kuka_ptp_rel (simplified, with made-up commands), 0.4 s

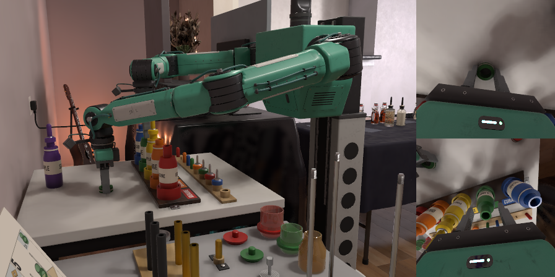R joints 87 25 -91 93 -93 88 -105, 602 -65 139, 0 0 -100, -12 -99 0, 58. L joints 78 9 -92 48 84 -79 39, 757 78 14, -1 0 -100, 0 -100 0, 39. Torso joints 620. Base. Camera 824 1175 368, -33 -92 -20, -94 34 -1

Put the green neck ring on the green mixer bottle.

R: PTP_REL {A1 2.83, A2 0.75, A3 1.82, A4 -1.00, A5 2.74, A6 2.87, A7 -2.32}
L: PTP_REL {A1 3.42, A2 2.22, A3 0.03, A4 6.32, A5 1.34, A6 -2.52, A7 3.81}
L: GRIP(29.1)
